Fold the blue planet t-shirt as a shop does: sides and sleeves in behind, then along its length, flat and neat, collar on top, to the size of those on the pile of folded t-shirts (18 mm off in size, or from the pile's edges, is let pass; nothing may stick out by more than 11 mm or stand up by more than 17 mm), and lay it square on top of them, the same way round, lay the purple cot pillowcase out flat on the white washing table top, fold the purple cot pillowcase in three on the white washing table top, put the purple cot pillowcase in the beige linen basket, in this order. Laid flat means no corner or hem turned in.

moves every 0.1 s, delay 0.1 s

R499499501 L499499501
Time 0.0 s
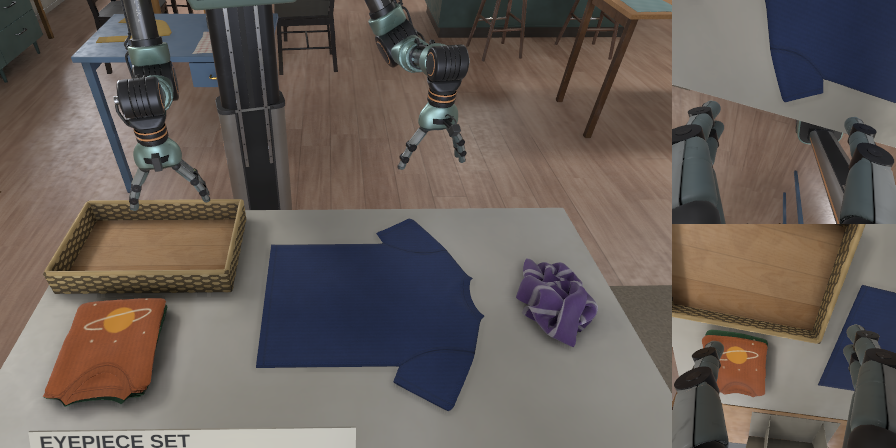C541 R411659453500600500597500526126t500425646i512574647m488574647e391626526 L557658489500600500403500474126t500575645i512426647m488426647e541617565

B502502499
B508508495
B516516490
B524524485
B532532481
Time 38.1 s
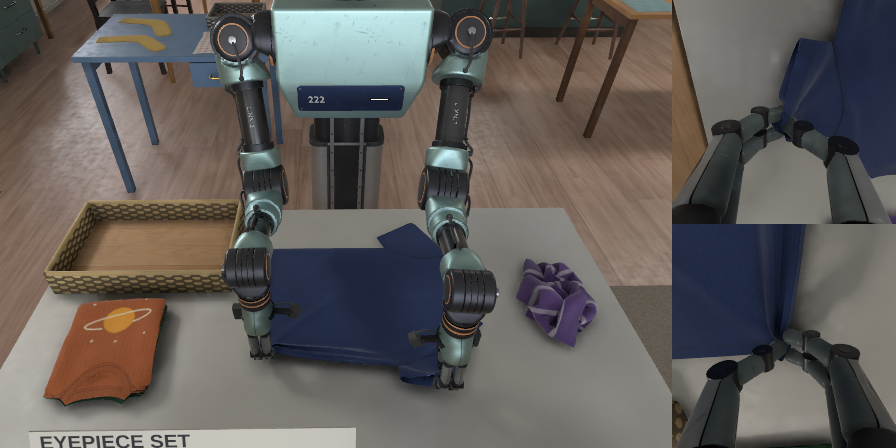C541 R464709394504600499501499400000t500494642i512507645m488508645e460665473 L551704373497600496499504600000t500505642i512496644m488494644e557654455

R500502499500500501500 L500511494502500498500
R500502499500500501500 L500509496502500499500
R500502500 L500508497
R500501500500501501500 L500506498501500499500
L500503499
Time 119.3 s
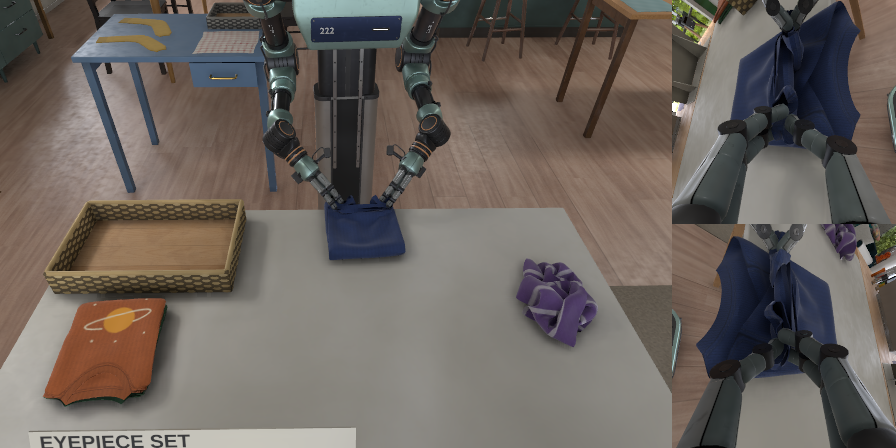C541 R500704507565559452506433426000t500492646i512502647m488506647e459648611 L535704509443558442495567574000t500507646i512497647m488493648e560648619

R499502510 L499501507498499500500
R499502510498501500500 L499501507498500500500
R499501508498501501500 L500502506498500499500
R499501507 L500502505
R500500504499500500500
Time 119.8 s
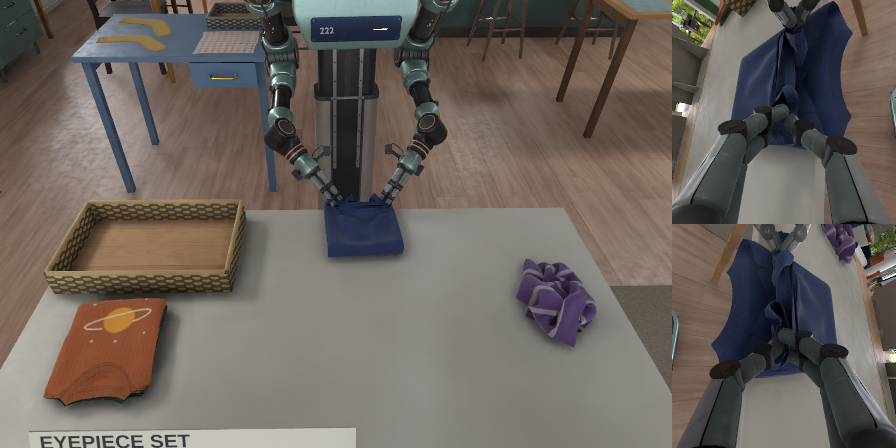C541 R499705511564557449505430429000t500492646i512502647m488506647e460645616 L535705512444557440495570571000t500507646i512497647m488493648e559645622

L500500500499500500500
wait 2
L500499500
hold
Rt500513494i500491495m500490495 Lt500488494i500509495m500510495
R500499500t500500498i500505499m500503498 L500499500t500501498i500496499m500498498
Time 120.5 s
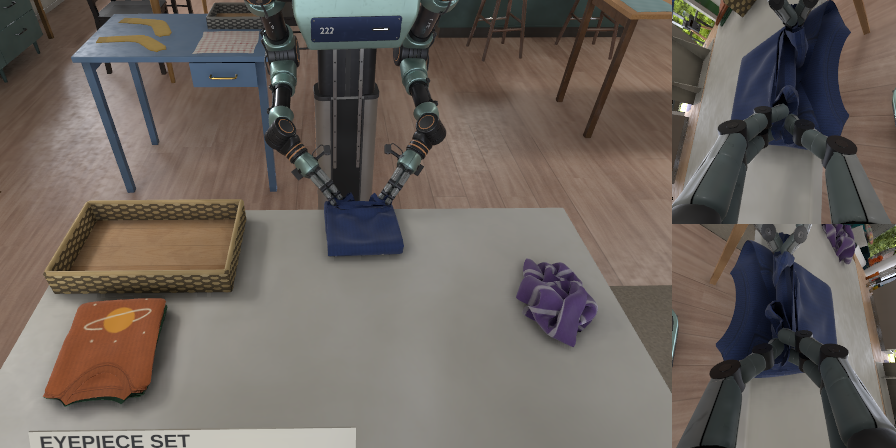C541 R499705512564556448505429429000t500492646i512502647m488506647e460644617 L535705513444556439495571570000t500507646i512497647m488493648e559645623

R500498500t500485500i500520500m500517499 L500498500t500516500i500481500m500484499
R500498500t500479500i500522500m500521499 L500498500t500521500i500478500m500480499
R499498500t500479500i500523500m500520500 L500498500t500521501i500478500m500480500
R499498500t500489500i500513500m500511500 L500498499t500511500i500488500m500489500
R500498500t500497500i500506500m500504500 L500498499t500503500m500496500
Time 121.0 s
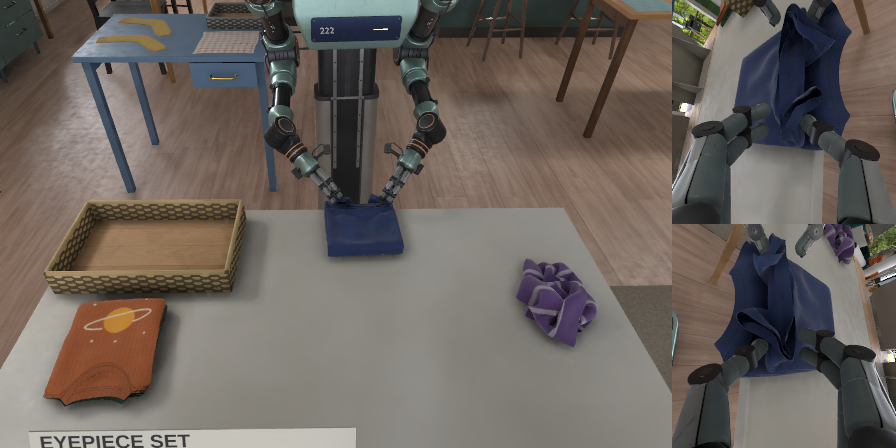C541 R499704512564556448505429429037t500472645i512525647m488526646e460644617 L535704513444556439495571570036t500528646i512475647m488474646e559645623

R500498499 L500498499
R500498499 L501498500
R500498499 L501498500
R500498500 L500498500
R500498500 L500498500
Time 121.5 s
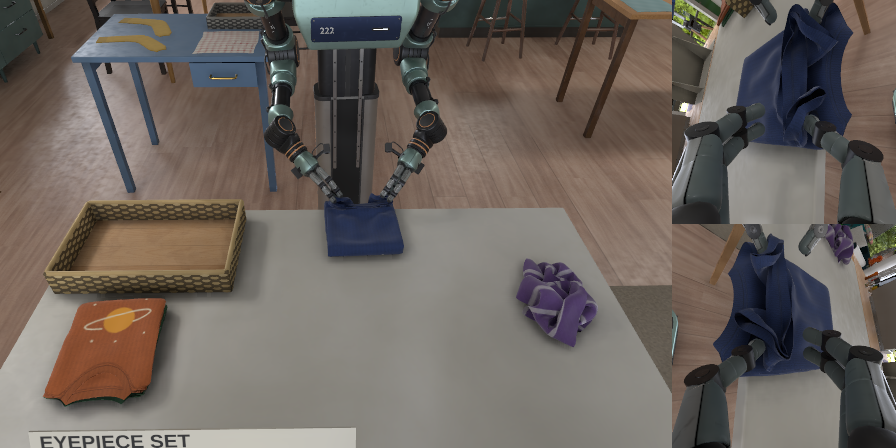C541 R499704512564556448505429429040t500471645i512528647m488528646e460644617 L535704513444556439495571570040t500529646i512472647m488472646e559645623

R500498500 L500498500
R500498499 L500498500
R500498499
hold
hold
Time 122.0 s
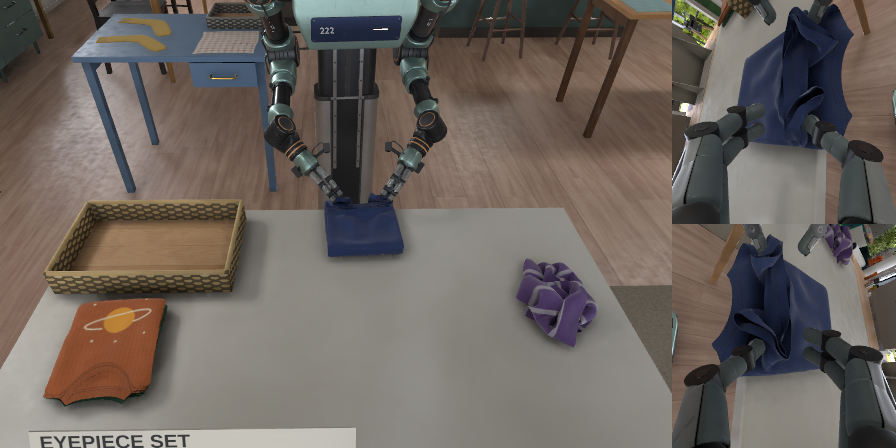C541 R499703512564556448505429430040t500471645i512528647m488528646e460644617 L535703513444556439495571570040t500529646i512472647m488472646e559645623

hold
hold
hold
R500500500 L500499499
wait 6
R498498502 L502498502
R495496504 L504496504
R493494506 L506494506
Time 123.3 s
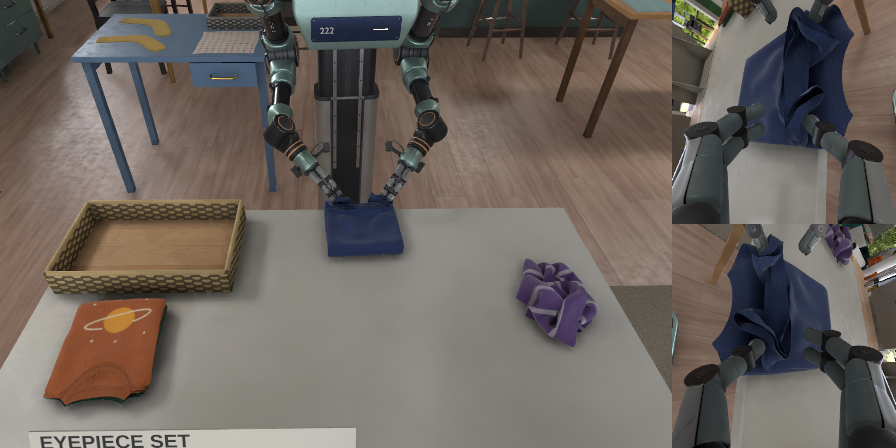C541 R498702512564556448505429429040t500471645i512528647m488528646e459644617 L535702513444556439495571570040t500529646i512472647m488472646e559645623

R492493506 L507493508
R491492507 L508492509
R490491508 L508491509
R490491507 L508491509
R491491507 L508491508
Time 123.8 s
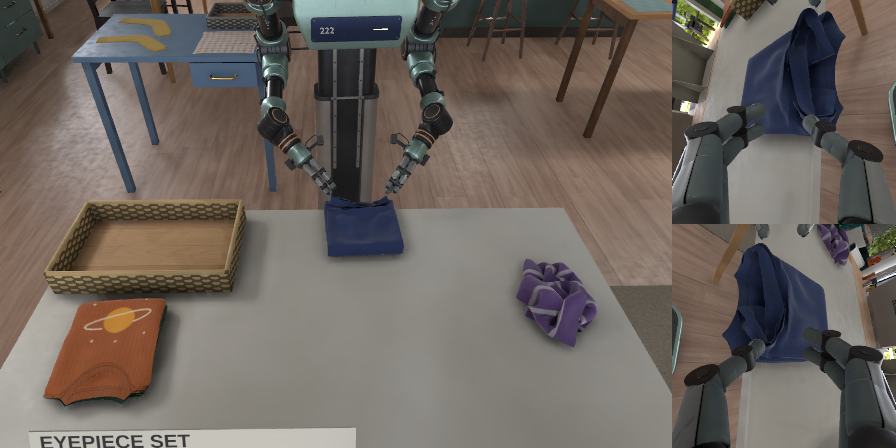C541 R494699516564556448505429429040t500471645i512528647m488528646e453641621 L539698517444556439495571570040t500529646i512472647m488472646e565642628

R492492507 L508492508
R492493507 L507493508
R493493506 L506494507
R494494504 L505495505
L503496503
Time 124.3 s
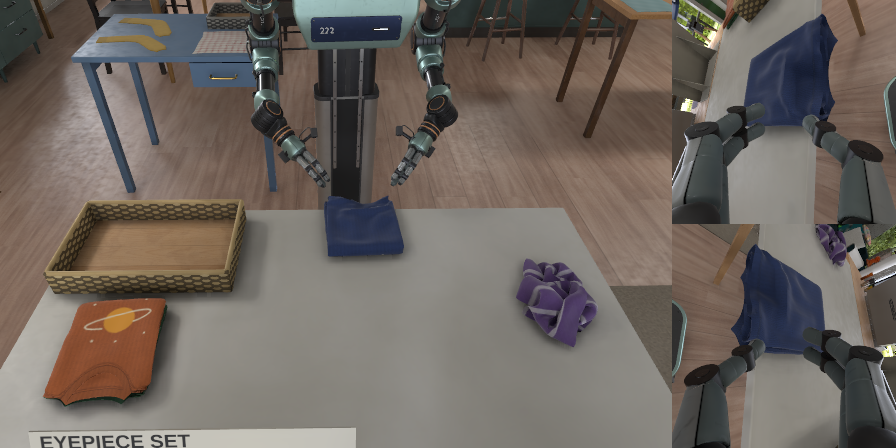C541 R490695519564556448505429429040t500471645i512528647m488528646e445638624 L543695521444556439495571570040t500529646i512472647m488472646e572639632

R499499500 L501498501
hold
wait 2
R500501503498500500500t500496500i500505500m500504500 L499501503499500500500t500504500i500496500m500496500
R501502506497501500500t500487500i500513500m500512500 L498503506497500499500t500513500i500487500m500488500
R501503509496501500500t500485500i500515500m500514500 L497504508496500499500t500515500i500485500m500486500
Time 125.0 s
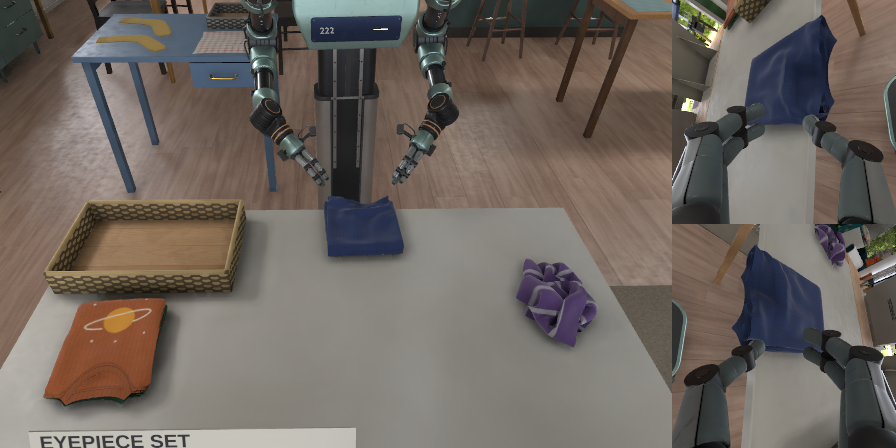C541 R489695520564556448505429430041t500470645i512528647m488529646e444637625 L543694522444556439495571570041t500529646i512472647m488471647e574638633

R502504509495501500500t500489500i500511500 L497504509495500499500
R502505509494501500500 L496505510494500500500i500494500m500494500
R503506510494501500500 L496505510494499499500
R503505510494501499500 L497506509494499499500
R502506510494501499500 L497506509494500499500
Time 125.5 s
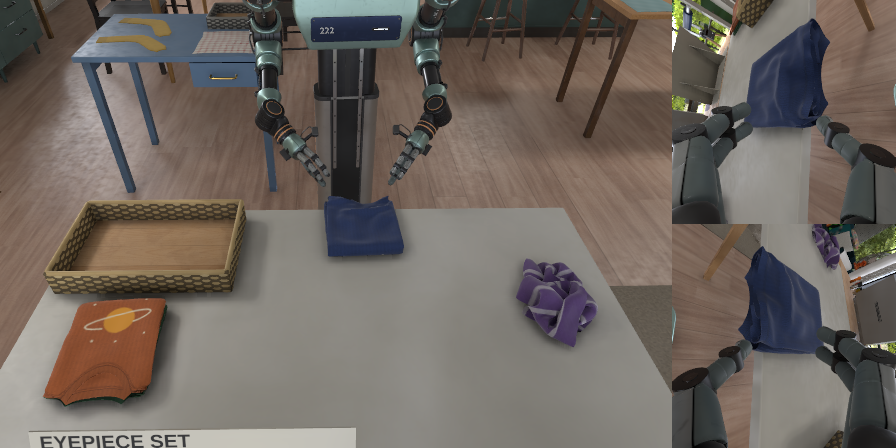C541 R490697524563551442504423437069t500456646i512542647m488542646e448632630 L541697527445551434496577563069t500544646i512457647m488458647e570634637

R502507508493501500500 L496507509493500499500
R502509508493501500500 L496508509493500499500
R503509507492501500500 L496509506493500499500
R503509506492501500500 L497509505492500499500
R503510503492501500500 L497510503492499498500
